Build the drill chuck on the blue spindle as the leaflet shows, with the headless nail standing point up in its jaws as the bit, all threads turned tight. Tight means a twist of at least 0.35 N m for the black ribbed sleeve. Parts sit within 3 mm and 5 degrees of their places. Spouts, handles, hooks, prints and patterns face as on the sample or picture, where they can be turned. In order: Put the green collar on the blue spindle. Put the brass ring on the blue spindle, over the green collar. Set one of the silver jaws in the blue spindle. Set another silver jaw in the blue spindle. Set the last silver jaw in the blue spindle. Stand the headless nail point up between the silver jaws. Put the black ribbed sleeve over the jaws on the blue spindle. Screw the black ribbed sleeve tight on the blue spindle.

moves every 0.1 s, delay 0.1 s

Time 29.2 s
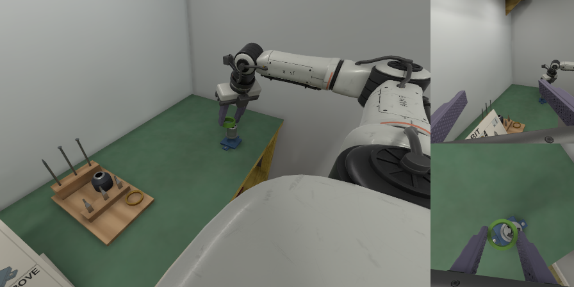C538 R514603415486592536593500536051e582540343 L412512237508507599599489492128e414578146 E442538

R506505507e500500500
R502502502e500500500
Re499500500
hold
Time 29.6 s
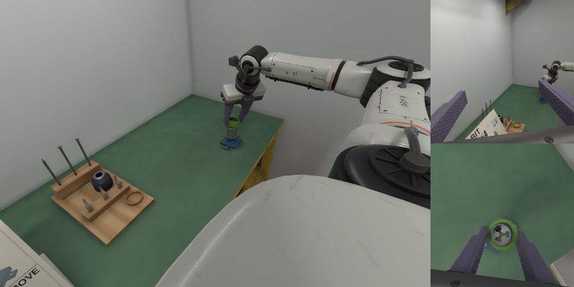C538 R516604417486592537593500536051e582540343 L412512237508507599599489492128e414578146 E442538

hold
hold
hold
R499500499
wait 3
R500503501
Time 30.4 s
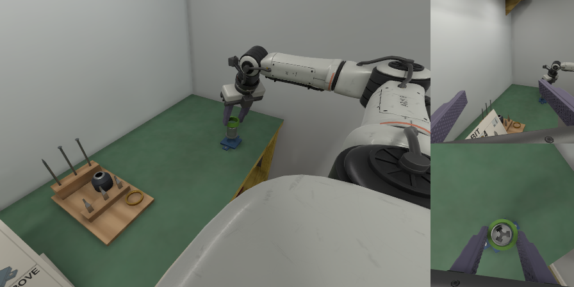C538 R516604417486592537593500536051e582540343 L412512237508507599599489492128e414578146 E442538

R500507501
R500510501
R500512500
R500515500
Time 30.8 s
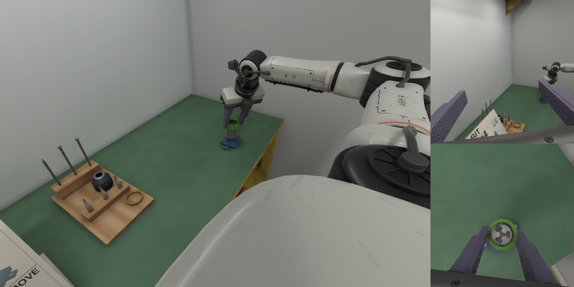C538 R516608417486592537593500536051e582540343 L412512237508507599599489492128e414578146 E442538

R500519500
R500522500
R500522500
R500519500
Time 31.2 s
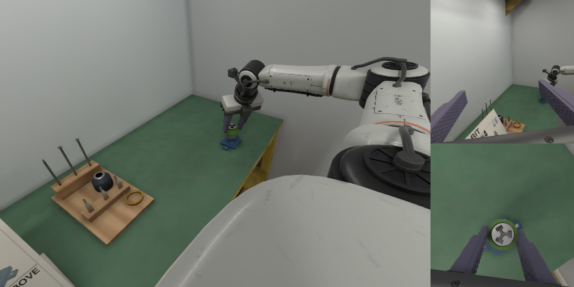C538 R516614417486592537593500536051e581540344 L412512237508507599599489492128e414578146 E442538

R500516500499500499500
R500512500
hold
hold
hold
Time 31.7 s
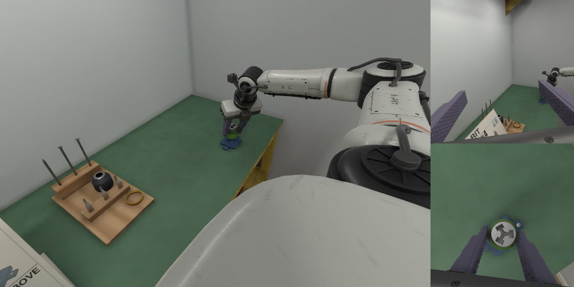C538 R516617417486592537594500535051e581540344 L412512237508507599599489492128e414578146 E442538

R500504500
R500501500499500500513
R500500500
hold
hold
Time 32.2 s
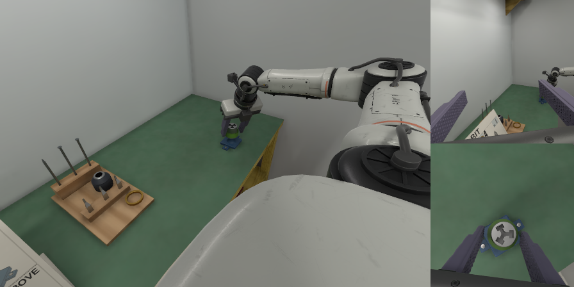C538 R516617417486592537593500536064e581540344 L412512237508507599599489492128e414578146 E442538

R500498500
R500489500
R499479499
R495472495500499499500
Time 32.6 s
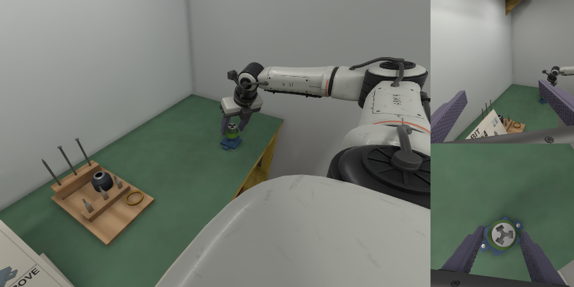C538 R515612417486592537594500535064e581540343 L412512237508507599599489492128e414578146 E442538

R488471488500497499500
R473476476499494500500
R460483465499492500500
R453489459499491499500
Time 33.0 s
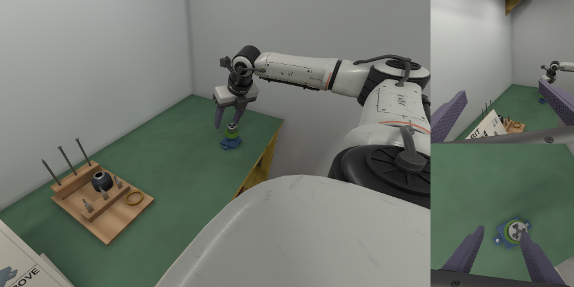C538 R504601407483592535590500543064e580540344 L412512237508507599599489492128e414578146 E442538

R451493457499490499500
R451497456499489500500
R452499456499488500500
R452501456499488500500
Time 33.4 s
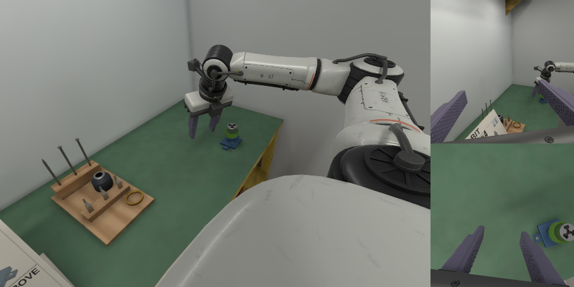C538 R483599387479593531582499557064e571540350 L412512237508507599599489492128e414578146 E442538

R451502456499488500500e468501514
R451504457500488501500e465500513
R451506457500489501500e460501512
R452509457500489501500e457502510
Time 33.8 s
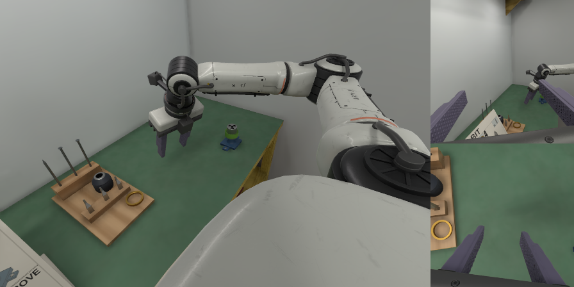C538 R462602368474593527571500571064e554541355 L412512237508507599599490493128e414578146 E442538

R453512458500489501500
R456517461500490501500
R461521465500492501500
R474522476500494501500
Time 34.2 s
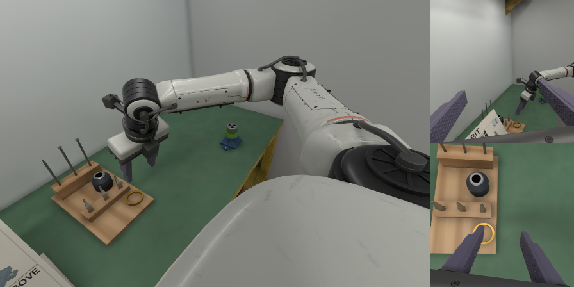C538 R443608350470592523560500580064e535544357 L412512237508507599599489493128e414578146 E442538

R487520488500496501500
R495512496
hold
hold
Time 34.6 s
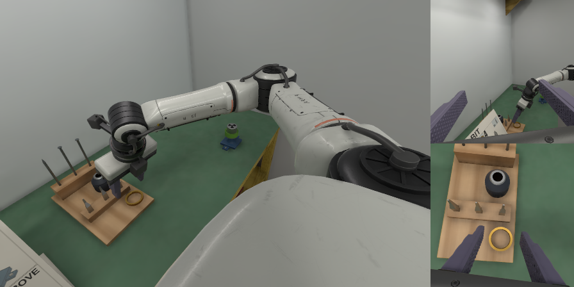C538 R439614347468592522557500582064e531547357 L412512237508507599599489493128e414578146 E442538

hold
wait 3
R501500501
hold
R500500500
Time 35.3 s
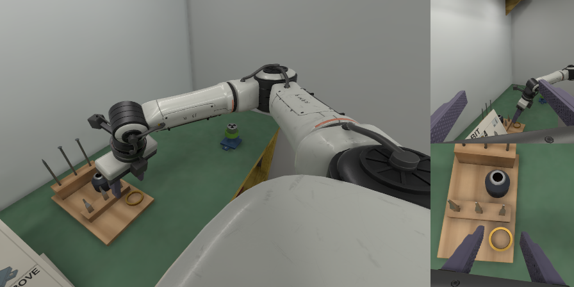C538 R439614347468592522557500582064e532546357 L412512237508507599599489492128e414578146 E442538

hold
hold
R500509500
R500517500
R500520500
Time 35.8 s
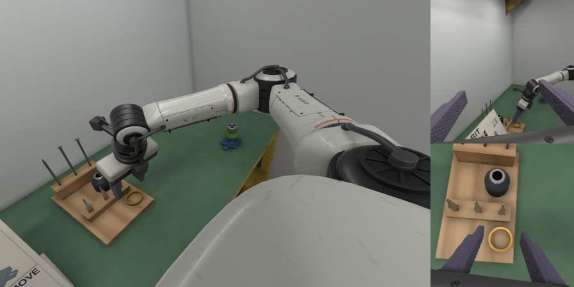C538 R439618347468592522557500582064e532548357 L412512237508507599599489492128e414578146 E442538

R500519500
R500516500e499502500
R500512500500500500460
R500506500500500500460
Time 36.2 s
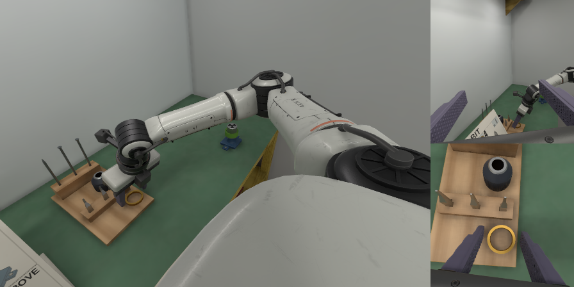C538 R439624347468592522557500582064e531549356 L412512237508507599599489492128e414578146 E442538

R501502500500500500460
R500500500
R500500500500500500460
R500500500500500500490
